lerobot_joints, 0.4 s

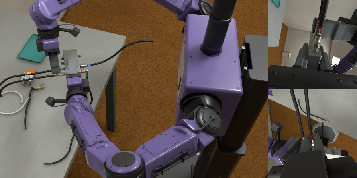R joints 124 4 54 61 2 -91 45, 559 29 1113, -12 31 -94, 33 -88 -34, 12. L joints 114 50 51 117 78 -32 121, 506 4 1108, 31 -95 0, 0 0 100, 24. Torso joints 765. Camera 231 833 2049, 4 -63 -78, -99 -11 4
{"right_j1.pos": 124.2, "right_j2.pos": 4.5, "right_j3.pos": 53.8, "right_j4.pos": 60.7, "right_j5.pos": 1.5, "right_j6.pos": -91.3, "right_j7.pos": 45.1, "right_grip.pos": 12, "left_j1.pos": 113.9, "left_j2.pos": 49.6, "left_j3.pos": 50.8, "left_j4.pos": 116.6, "left_j5.pos": 78.0, "left_j6.pos": -31.7, "left_j7.pos": 121.0, "left_grip.pos": 26, "t1.pos": 765.4}

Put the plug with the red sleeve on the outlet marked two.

{"right_j1.pos": 125.3, "right_j2.pos": 5.6, "right_j3.pos": 53.6, "right_j4.pos": 63.4, "right_j5.pos": 1.0, "right_j6.pos": -89.8, "right_j7.pos": 45.0, "right_grip.pos": 0, "left_j1.pos": 113.9, "left_j2.pos": 49.6, "left_j3.pos": 50.8, "left_j4.pos": 116.5, "left_j5.pos": 78.0, "left_j6.pos": -31.8, "left_j7.pos": 121.1, "left_grip.pos": 0, "t1.pos": 765.5}
